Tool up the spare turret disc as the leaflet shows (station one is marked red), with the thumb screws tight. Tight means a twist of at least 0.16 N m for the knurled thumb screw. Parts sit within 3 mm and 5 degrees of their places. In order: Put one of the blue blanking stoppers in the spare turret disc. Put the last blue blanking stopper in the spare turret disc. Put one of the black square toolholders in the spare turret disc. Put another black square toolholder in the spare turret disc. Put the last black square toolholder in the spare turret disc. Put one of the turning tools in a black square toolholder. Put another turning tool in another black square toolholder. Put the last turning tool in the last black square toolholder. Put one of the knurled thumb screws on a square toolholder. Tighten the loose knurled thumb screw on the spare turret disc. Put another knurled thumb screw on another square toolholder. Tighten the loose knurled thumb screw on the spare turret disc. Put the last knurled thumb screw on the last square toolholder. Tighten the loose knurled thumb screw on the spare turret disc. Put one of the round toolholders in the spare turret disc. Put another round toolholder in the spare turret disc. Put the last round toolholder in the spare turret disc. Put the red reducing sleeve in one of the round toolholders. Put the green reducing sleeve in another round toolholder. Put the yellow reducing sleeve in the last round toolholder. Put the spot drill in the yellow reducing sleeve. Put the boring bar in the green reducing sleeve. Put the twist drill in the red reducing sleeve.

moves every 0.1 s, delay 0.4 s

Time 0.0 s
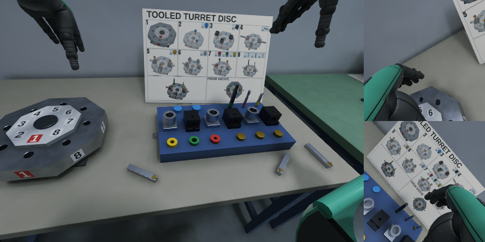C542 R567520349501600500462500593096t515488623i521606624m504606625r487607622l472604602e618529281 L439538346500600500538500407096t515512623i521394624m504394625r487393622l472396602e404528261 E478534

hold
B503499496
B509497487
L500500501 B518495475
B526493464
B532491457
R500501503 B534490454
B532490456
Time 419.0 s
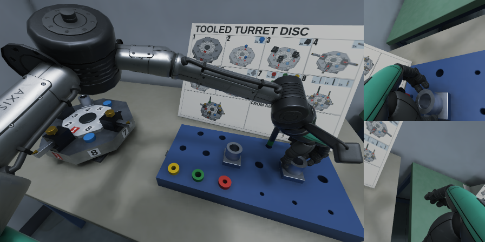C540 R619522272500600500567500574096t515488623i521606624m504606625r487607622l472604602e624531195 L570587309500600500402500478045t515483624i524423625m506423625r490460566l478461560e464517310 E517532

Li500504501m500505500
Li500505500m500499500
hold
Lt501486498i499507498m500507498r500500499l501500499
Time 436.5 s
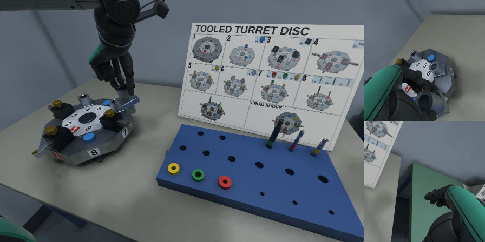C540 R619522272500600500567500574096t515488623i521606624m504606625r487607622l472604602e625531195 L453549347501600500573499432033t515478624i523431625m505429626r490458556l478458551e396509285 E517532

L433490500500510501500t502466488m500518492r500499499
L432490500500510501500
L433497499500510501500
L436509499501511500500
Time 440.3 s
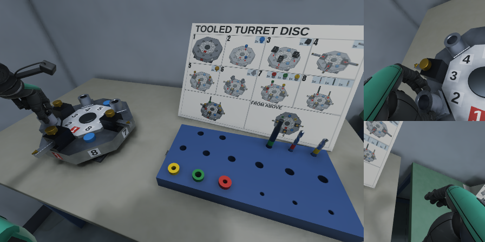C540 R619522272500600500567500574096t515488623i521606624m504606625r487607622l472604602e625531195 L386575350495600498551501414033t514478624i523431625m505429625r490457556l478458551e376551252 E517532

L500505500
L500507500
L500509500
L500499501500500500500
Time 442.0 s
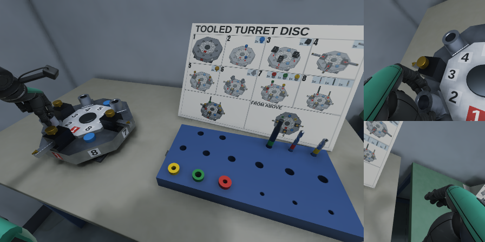C540 R619522272500600500567500574096t515488623i521606624m504606625r487607622l472604602e625531195 L386577350495600499552501414033t514478624i523432625m505429625r490457556l478458551e376551251 E517532

L501505500
L500505500499500500500
L500505500
L500499501500500500500
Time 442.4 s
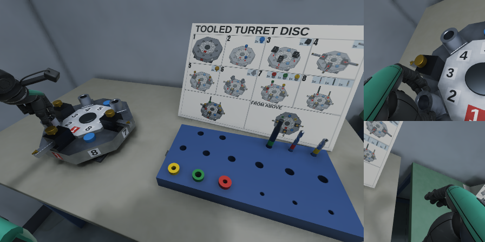C540 R619522272500600500567500574096t515488623i521606624m504606625r487607622l472604602e625531195 L386579350496600499551501414033t514478624i523432625m505429625r490457556l478458551e376551250 E517532

hold
hold
hold
hold
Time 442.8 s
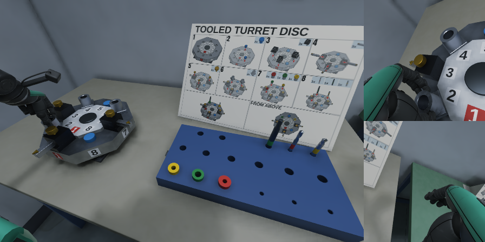C540 R619522272500600500567500574096t515488623i521606624m504606625r487607622l472604602e624531195 L386579350495600498551501414033t514478624i523432625m505429625r490457556l478458551e375551251 E517532

hold
L500498500
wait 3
L500500500t503475493i499512497m501513495
Lt501493499i500503499m500504499
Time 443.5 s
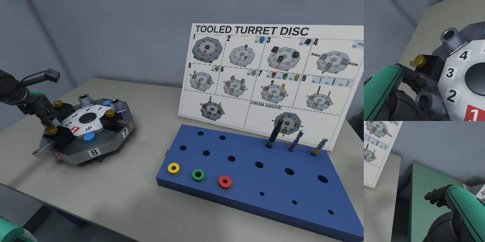C540 R619522272500600500567500574096t515488623i521606624m504606625r487607622l472604602e625531195 L386579350496600498551501414033t514478624i523432625m505430625r490457556l478458551e376551250 E517532

Lt500501500i500499500m500499500
Lt500501500i500499500m499499500
Lt500501500i499498500m500498500
Lt500501500i500498500m500498500
L500500500t500504500i500495500m500495500r500501502l500500502
Lt501503500m501497500r500501504
Lt501501500m501499500l501502505
Lt501499500r500501506l500501503
Lm501501500l501503504
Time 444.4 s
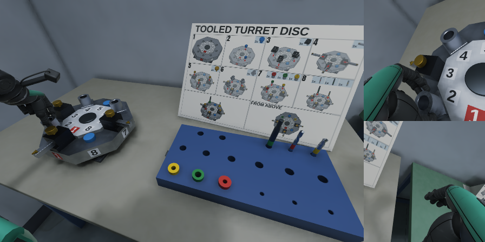C540 R619522272500600500567500574096t515488623i521606624m504606625r487607622l472604602e625531195 L386579350495600499551501414039t514481624i523429625m505426625r490457556l478458551e376551250 E517532

Lt500499500r500499503l501502503
Lr500500502l501501503
Lr500500502
hold
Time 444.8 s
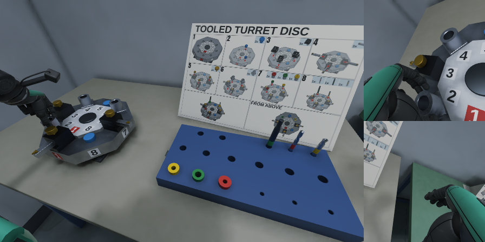C540 R619522272500600500567500574096t515488623i521606624m504606625r487607622l472604602e625531195 L386579350495600499551501414044t515483624i523425626m506424625r490459562l478460556e376551250 E517532

Li501500500r500501501
Lr500501501
L500500500
L500500500499500500500
hold
L500500500
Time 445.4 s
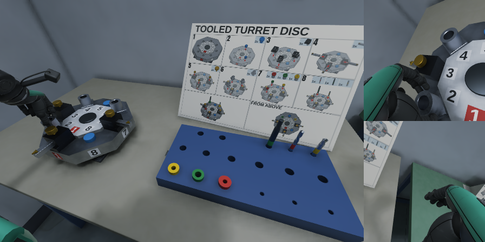C540 R619522272500600500567500574096t515488623i521606624m504606625r487607622l472604602e625531195 L386579350495600499551501414043t515482624i524425626m506425625r490460566l479461559e376551250 E517532

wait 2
L500495500m500499500
L500489499
L500482500
L501478500
L506470499
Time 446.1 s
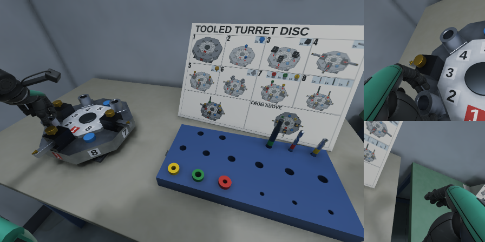C540 R619522272500600500567500574096t515488623i521606624m504606625r487607622l472604602e625531195 L386579350495600498551500414043t515482624i524425626m506425625r490460566l479461559e376551251 E517532

L514466498
L534474496
L553489493500501500500e502490516
L565500491e503489519
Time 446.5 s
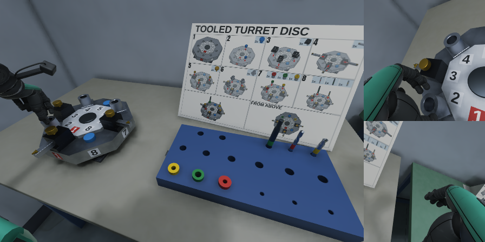C540 R619522272500600500567500574096t515488623i521606624m504606625r487607622l472604602e625531195 L387572350495600498551501414043t515482624i524425626m506424625r490460566l479461559e376549253 E517532

L567504491500501499500
L567506491
L567507489
L566506488500501499500
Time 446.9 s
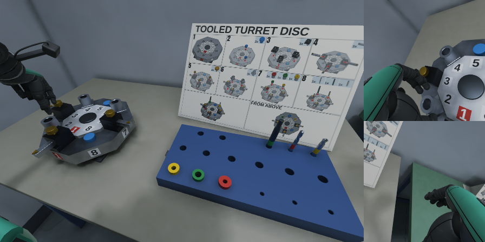C540 R619522272500600500567500574096t515488623i521606624m504606625r487607622l472604602e625531195 L402564348495600498551501414043t515482624i524425626m506424625r490460566l479461559e376544259 E517532

L566506486
L565506484500501498500e524468537
L565506481e529465538
L564504479500501499500e534466538
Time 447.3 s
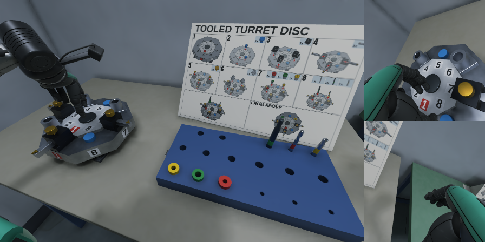C540 R619521272500600500567500574096t515488623i521606624m504606625r487607622l472604602e625531195 L429566344496600499550501414043t515482624i524425626m506424625r490460566l479461559e380534271 E517532

L563506476500501499500e542469538
L562506474e547472536
L561505472500501498500e552476533
L560505469e557480530
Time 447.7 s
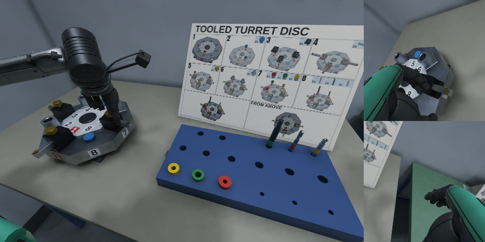C540 R619522272500600500567500574096t515488623i521606624m504606625r487607622l472604602e625531195 L456569337497600499549501413043t515482624i524425626m506424625r490460566l479461559e392521287 E517532

L559505467e561483526
L559505466499501499500e567475516
L559504466e568476509
L558504466500501498500e568483504
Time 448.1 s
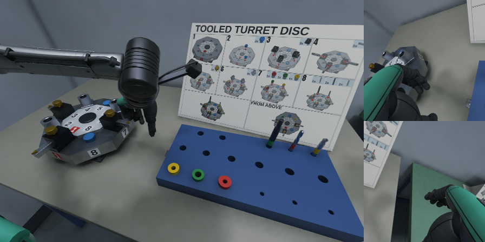C540 R619522272500600500567500574096t515488623i521606624m504606625r487607622l472604602e624531195 L481571326498600500548501412043t515482624i524425626m506424625r490460566l479461559e413511301 E517532

L557507466500501498500e568485497
L550516471e562491494
L539527477500501499500e552503496
L523531487e533512501
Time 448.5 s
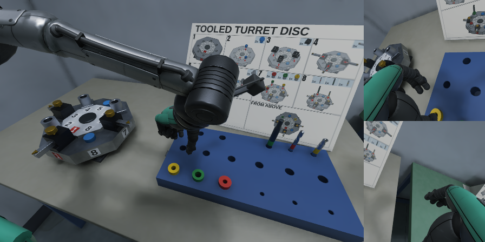C540 R619522272500600500567500574096t515488623i521606624m504606625r487607622l472604602e624531195 L504573312498600499548500412043t515482624i524425626m506424625r490460566l479461559e441502306 E517532

L509528496e517512503
L501517500
hold
hold
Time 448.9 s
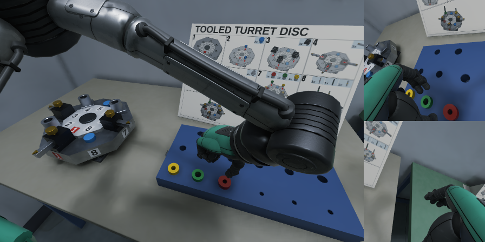C540 R619522272500600500567500574096t515488623i521606624m504606625r487607622l472604602e624531195 L523581301499600500547500412043t515482624i524425626m506424625r490460566l479461559e462502304 E517532

hold
hold
L501507501
L501515501
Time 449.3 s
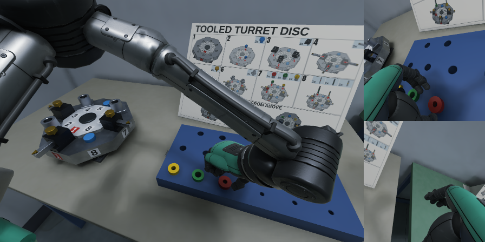C540 R619522272500600500567500574096t515488623i521606624m504606625r487607622l472604602e625531195 L524587301500600500547500411043t515482624i524425626m506424625r490460566l479461559e464504305 E517532

L501519501500500499500
L500517500
L500510500
hold
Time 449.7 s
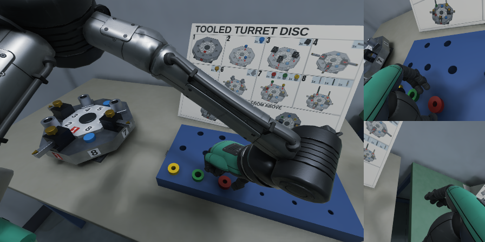C540 R619522272500600500567500574096t515488623i521606624m504606625r487607622l472604602e625531195 L524589301500600499547500411043t515482624i524425626m506424625r490460566l479461559e465506305 E517532

Li500499500
hold
hold
Lt500495500i500505500m500505500
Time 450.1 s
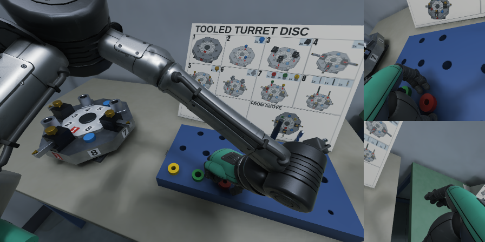C540 R619522272500600500567500574096t515488623i521606624m504606625r487607622l472604602e625531195 L525594301501600500547499412043t515482624i524425626m506424625r490460566l479461559e466508306 E517532

hold
Lt500495500i500506500m500505500
Lt500496500i500506500m500505500
Lt500496500i500506500m500505500
Lt500495500i500506500m500505500
Lt500495500i500506500m500505500
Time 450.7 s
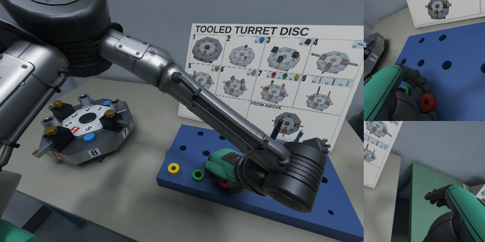C540 R619522272500600500567500574096t515488623i521606624m504606625r487607622l472604602e624531195 L525594301501600500546499411035t515479624i524429626m506429625r490460566l479461559e466508306 E517532

Lt500499500i500506500m500500499
Lt501494499i499503499m500502499
Lt501486497i498505498m500506498r500500498l500499498
Lt502479494i498508497m500509497r500500497l501500497
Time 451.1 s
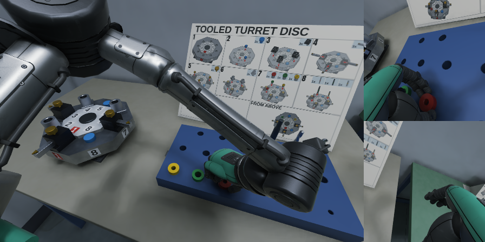C540 R619522272500600500567500574096t515488623i521606624m504606625r487607622l472604602e625531195 L525594301501600500547499411026t515476625i525436626m506433626r490460566l479461559e466508306 E517532

Lt502479494i498509497m500509497l501500497
L499497500t502478494i499511497m499510497r500500497l501499497
L499491500t502479494r500500497l501499498
L500484500l500500498
L501480500i498511496m500511496r500500497l500500498
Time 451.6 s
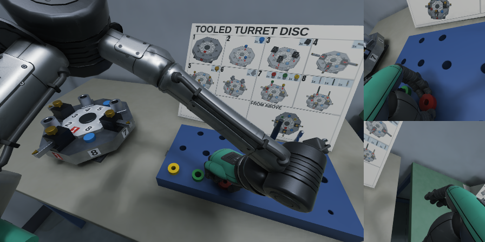C540 R619522272500600500567500574096t515488623i521606624m504606625r487607622l472604602e624531195 L525594301501600500546499411024t515474624i524436626m506434625r490460563l479461556e466508306 E517532

L500476500
L500474500e493486494
L497470503m500510496r500499498l500499498
L492464507
